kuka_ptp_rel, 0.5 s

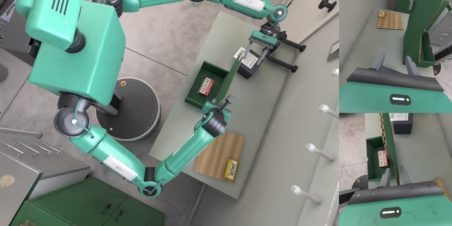R joints 57 28 -48 104 -105 80 -16, 608 -23 190, 16 61 -77, 97 -24 1, 29. L joints 77 34 -72 49 -49 90 -91, 736 229 182, -18 -81 -56, -97 24 -2, 60. Torso joints 673. Base. Camera 433 -272 1046, -4 18 -98, 98 21 0

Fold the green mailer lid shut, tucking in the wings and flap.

R: PTP_REL {A1 -0.65, A2 -1.54, A3 -1.35, A4 -1.50, A5 -1.70, A6 -1.43, A7 -0.33}
R: GRIP(16.1)
L: PTP_REL {A1 0.00, A2 0.02, A3 0.00, A4 0.06, A5 -0.01, A6 -0.03, A7 0.03}
